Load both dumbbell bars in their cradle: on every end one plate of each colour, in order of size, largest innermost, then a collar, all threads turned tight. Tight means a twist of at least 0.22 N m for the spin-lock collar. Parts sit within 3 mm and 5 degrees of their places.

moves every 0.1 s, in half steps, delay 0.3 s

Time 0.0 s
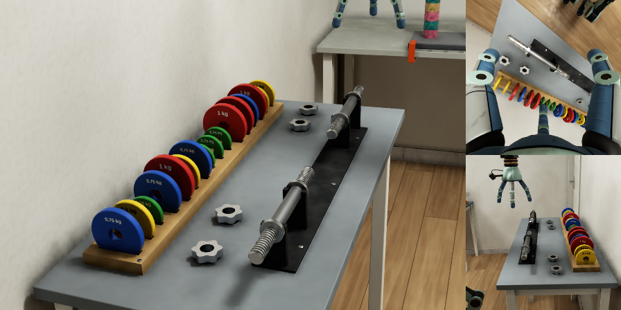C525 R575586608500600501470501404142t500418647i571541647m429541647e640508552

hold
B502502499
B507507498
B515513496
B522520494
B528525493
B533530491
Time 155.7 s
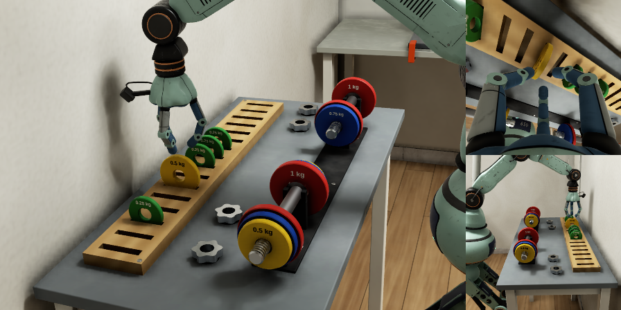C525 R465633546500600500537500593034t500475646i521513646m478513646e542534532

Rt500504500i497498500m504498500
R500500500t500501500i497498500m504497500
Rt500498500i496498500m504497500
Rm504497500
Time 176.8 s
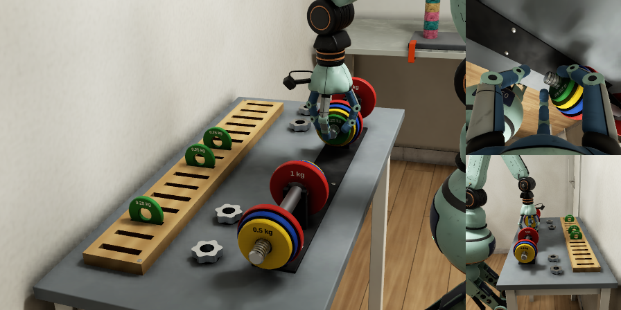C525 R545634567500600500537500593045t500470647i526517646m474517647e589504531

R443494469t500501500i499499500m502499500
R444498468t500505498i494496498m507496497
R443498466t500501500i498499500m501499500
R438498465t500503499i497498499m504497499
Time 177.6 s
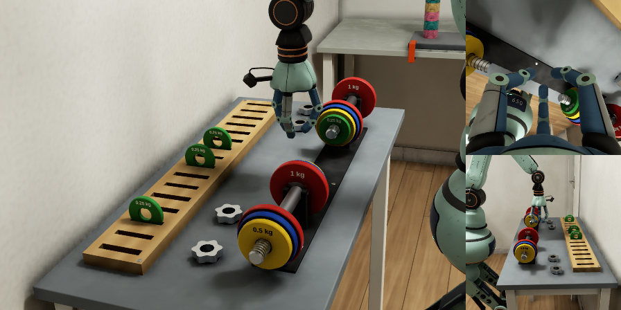C525 R522629553500600500537500593028t500478646i520511646m482510646e580507530

R438500465
R436500462
R432502460
R432502460
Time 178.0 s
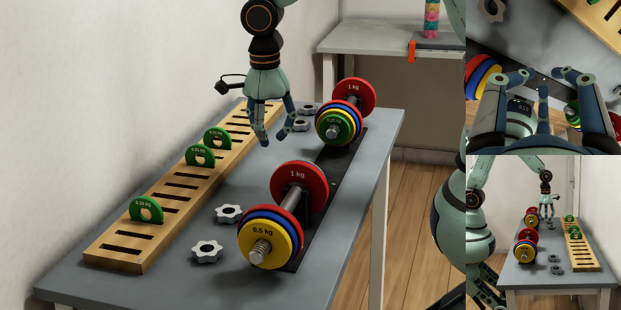C525 R508629544500600500537499593031t500476647i520512646m480512646e571510529

R436502465
R438502465
R436504462
R432504460
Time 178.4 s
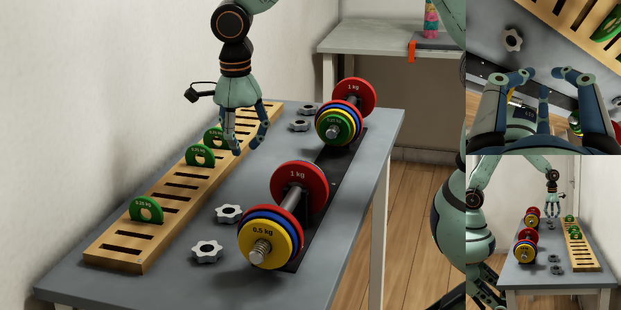C525 R493630536500600500537500593031t500476647i520512646m480512646e562516527

R433504462
R438504465
R440504466
R441504468
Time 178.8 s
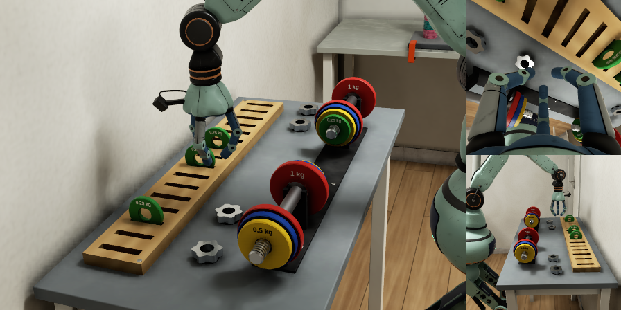C525 R479630527500600500537500593031t500476647i520512646m480512646e552523524

R441506465
R441508465
R443508466
R447510471
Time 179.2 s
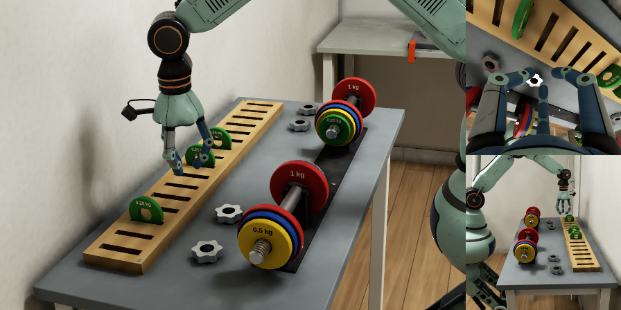C525 R466631520500600500537500593031t500476647i520512646m480512646e543531521

R452514474
R468512481
R486506491
hold
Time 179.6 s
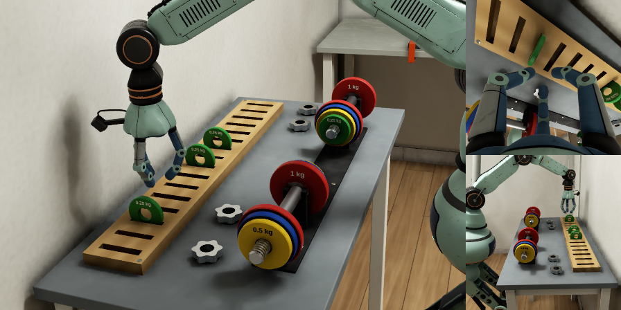C525 R454633513500600500537500593031t500476647i520512646m480512646e535542517

hold
R499516501
R497534500t500505500i496498500m504498500
R499540499
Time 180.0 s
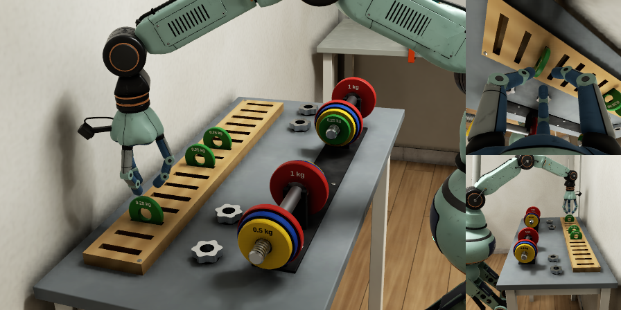C525 R451634511500600500537500593031t500476647i520512646m480512646e533544516

R500534500t500505500i496498500m504498500
R500522500t500505500i496498500m504498500
Rt500505500i496498500m504498500
Rt500505500i496497500m504497500
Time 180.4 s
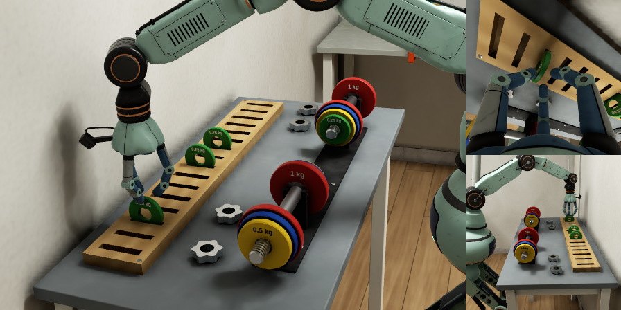C525 R450641511500600500537500593024t500480647i517510646m483510646e532547516

Ri496497500m504497500
Rt500500499i496497500m504497500
Rt500500499i495497499m505497499
Ri495496499m501499499
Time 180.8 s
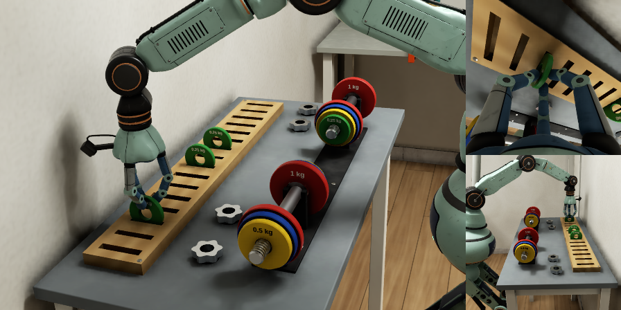C525 R450643511500600500537500593015t500485647i514508647m487508647e531548516

Ri495497499
Ri496497500
Ri495496499
Ri499498499m500499500
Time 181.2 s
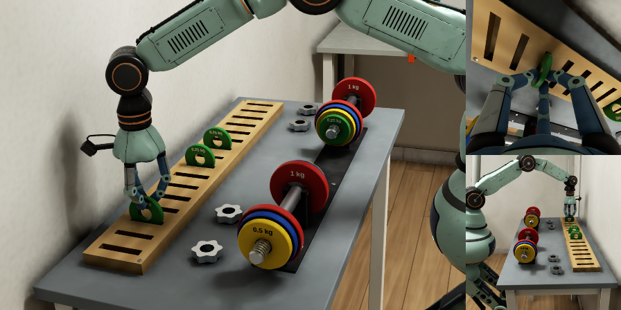C525 R450643511500600500537500593011t500483647i509506647m490507647e531548516

Rt500513494i486491490m513492492
Rt500523487i475484478m526485481
Rt500530480i469480469m531482472
Rt500529481
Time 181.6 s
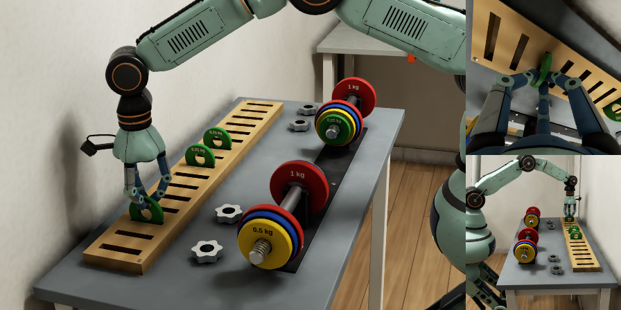C525 R450643511500600500537500593009t500483647i507505647m489506646e531548516

Rt500528482i471481471m528483474
hold
hold
hold
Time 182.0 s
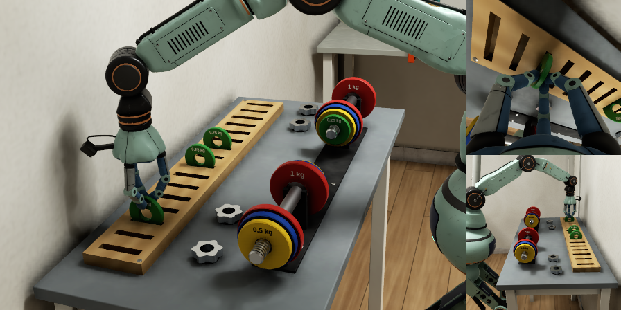C525 R450643511500600500537500593003t500485646i504505645m494505644e531548516

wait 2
R500470500
R501446499
R512444483
R521456466
R528470454
R529480453
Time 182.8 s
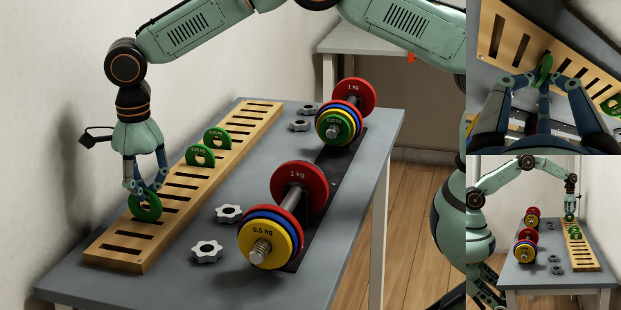C525 R451636510500600500537500593003t500485646i504505645m494505644e534543516

R531484451
R532488450
R534490446
R537490443499500499500
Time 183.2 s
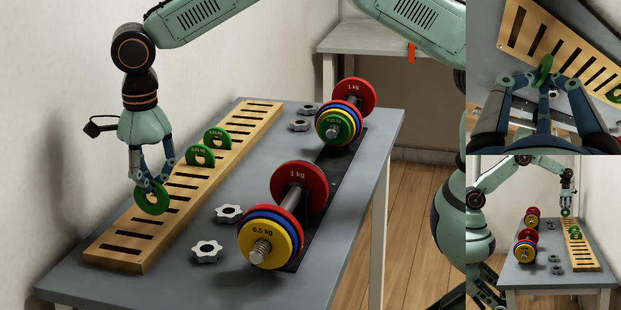C525 R457630501500600500537500593003t500485646i504505645m494505644e539537512

R538490444
R539490443
R539492443
R538492444
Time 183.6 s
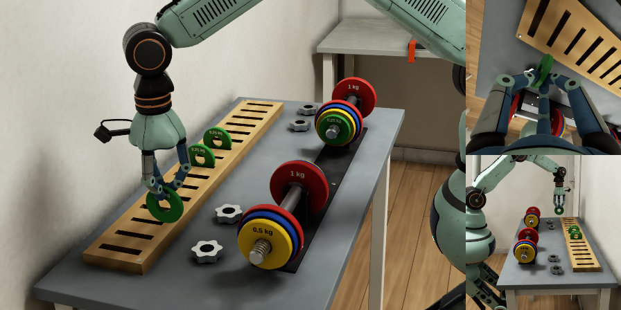C525 R464628489500600500537500593003t500485646i504505645m494505644e544531507

R537494446
R536494448
R538494447
R539494446
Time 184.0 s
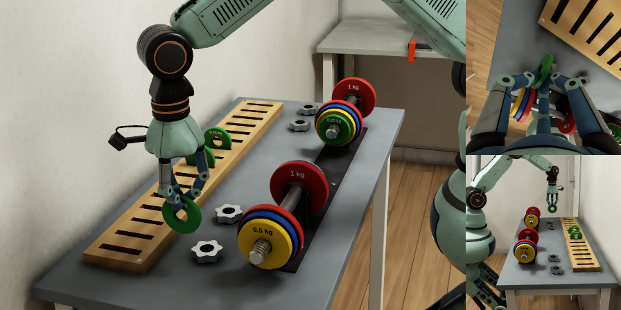C525 R473627476500600500537500593003t500485646i504505645m494505644e548527503

R542496446
R544496444
R544496447
R543498450
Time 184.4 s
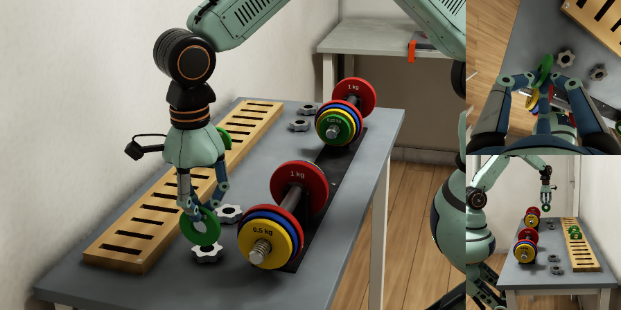C525 R481626464500600500537500593003t500485646i504505645m494505644e552524499

R542498454
R541498456
R542500460
R542502466501500499500
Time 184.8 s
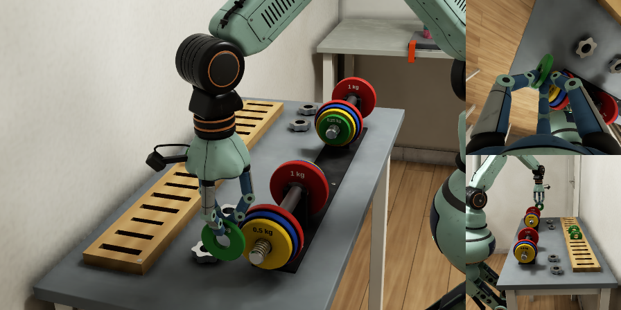C525 R491626453500600500537500593003t500485646i504505645m494505644e557522495

R542502471
R537502478
R521500488
hold
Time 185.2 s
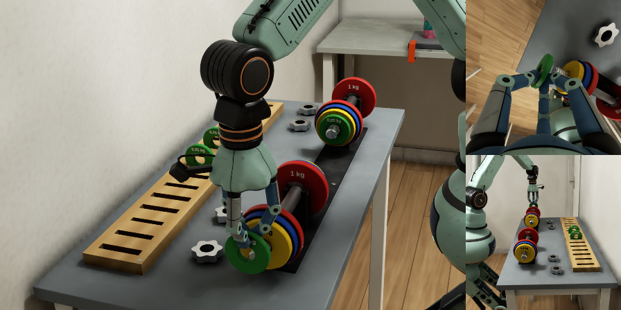C525 R500626445500600500537500593003t500485646i504505645m494505644e560520492

R500498500
hold
hold
hold
